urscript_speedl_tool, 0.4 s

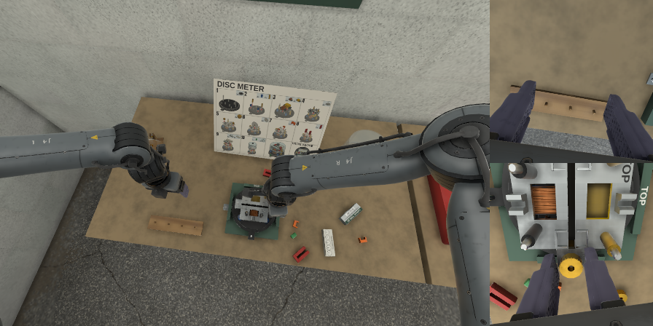R 94 737 165, 0 100 0, -5 0 100, 30. L -234 689 206, 0 100 0, 99 0 -12, 74. Base. Head 7 66. Camera 834, 0 91 41, 100 0 0

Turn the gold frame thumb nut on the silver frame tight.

speedl(in_tool([0.000, 0.000, -0.001, 0.01, -0.01, -2.04]), a=5) # right
rq_move(221) # right
speedl(in_tool([0.000, 0.000, 0.000, 0.00, 0.00, 0.00]), a=5) # left
rq_move(54) # left
set_base([0.000, 0.000, 0.000])
set_head([0.00, 0.00])
